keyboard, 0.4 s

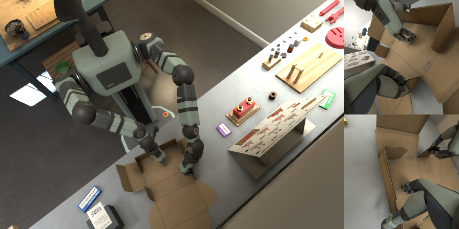R -247 1133 369, -39 87 30, 68 49 -55, 81, tips 13 -9 104, 18 86 105, 3 86 105, -11 90 102. L -76 1109 275, 30 95 -10, 88 -24 41, 0, tips 13 -32 104, 18 -43 105, 4 -43 104, -11 -41 103. Base. Camera 1170, -13 88 46, 99 15 0

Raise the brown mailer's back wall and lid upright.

R> thumb 0 -1 -1 middle 0 2 -1 L> a5 r9 w14 k4 e1 l2
